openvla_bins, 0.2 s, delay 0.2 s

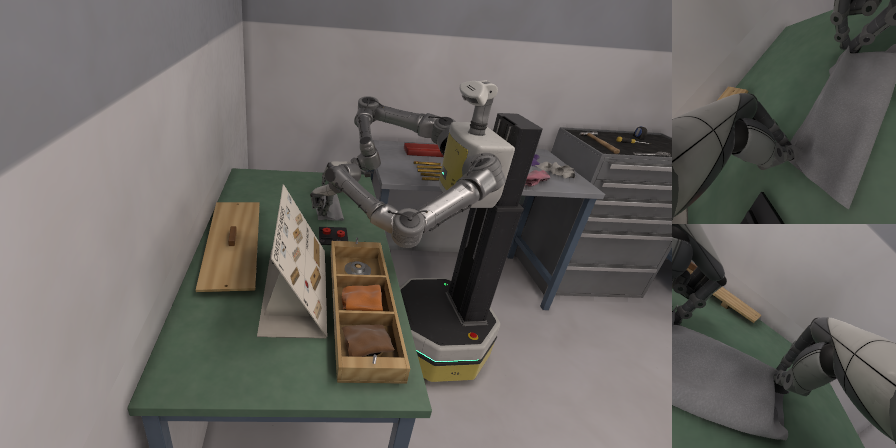R -47 -171 1866, -56 74 37, -82 -43 -37, 0, tips 18 45 133, 19 57 134, 7 49 68, -11 46 60. L -58 -48 1721, -7 86 51, 90 28 -34, 0, tips 17 -44 135, 18 -57 136, 7 -48 68, -11 -47 60. Base. Camera 866, 7 -86 -51

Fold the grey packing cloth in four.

126 125 128 128 128 132 0 128 128 128 129 127 128 128 128 128 128 128 128 128 129 127 128 128 128 0 128 128 128 128 128 128 128 128 128 128 128 128 128 128 128
